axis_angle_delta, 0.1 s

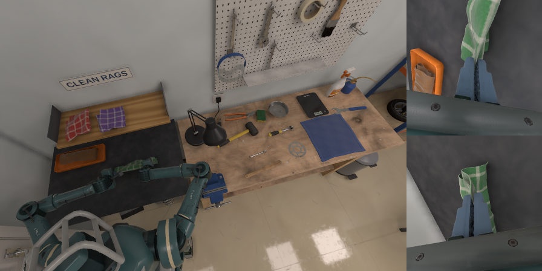R 497 -95 103, 58 3 -82, -81 -3 -58, 3. L 490 134 102, 58 3 -82, -81 -3 -58, 4. Base. Camera 30 -377 1218, 47 -6 -88, -20 -98 -4

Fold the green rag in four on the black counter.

right position: -1.6 -0.2 -1.2; rotation: 0.04 -1.00 0.00 1.0; gripper: 0.0
left position: -1.6 -0.1 -1.2; rotation: -0.22 -0.97 0.02 1.0; gripper: 0.6
